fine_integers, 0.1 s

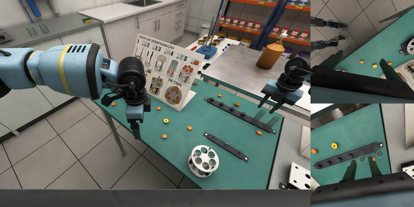R 516 -494 109, 0 -1 -100, -72 -70 1, 36. L 411 59 150, 0 -1 -100, 100 -1 0, 110. Base. Head 0 47. Camera 122 0 560, 68 0 -73, 0 -100 0
51621,-49391,10875,28881,-12194,-13,3610,41083,5927,14985,22277,22043,-62,11000,0,0,0,13,8205

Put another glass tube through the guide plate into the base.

51520,-49391,9575,28883,-12193,-12,3610,41082,5926,14987,22277,22043,-62,11000,1,6,-1,13,8205
